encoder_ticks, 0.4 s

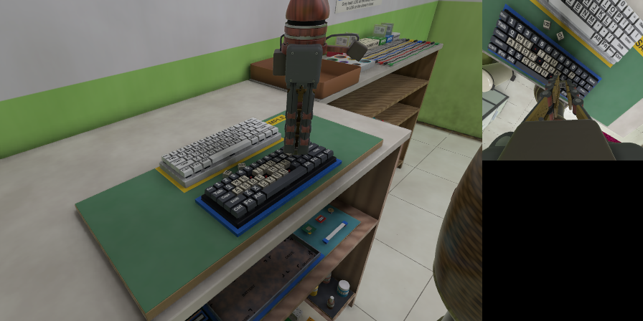R joints -35 7 39 106 0 28 -13, 402 257 92, 0 0 -100, 75 -67 0, 14. Torso joints 257. Camera 45 595 364, 72 -43 -54, -53 -85 -3
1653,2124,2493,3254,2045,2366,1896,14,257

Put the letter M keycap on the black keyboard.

1617,2128,2493,3249,2052,2366,1474,13,257
